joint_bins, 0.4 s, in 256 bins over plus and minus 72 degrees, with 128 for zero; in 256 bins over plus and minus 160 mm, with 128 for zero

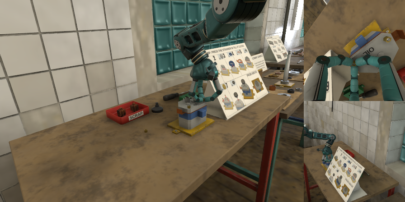R joints 16 46 34 -27 -110 -44, 516 -172 89, 0 0 -100, 90 43 0, 8, tips 0 -13 136, 11 6 136, -11 6 135. Torso joints 842. Base. Camera 67 351 346, 79 -51 -34, -56 -82 -8

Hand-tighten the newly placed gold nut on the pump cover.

124 104 174 109 157 51 24 128 125 129 131 129 128 127 128 128 128 128 128 128
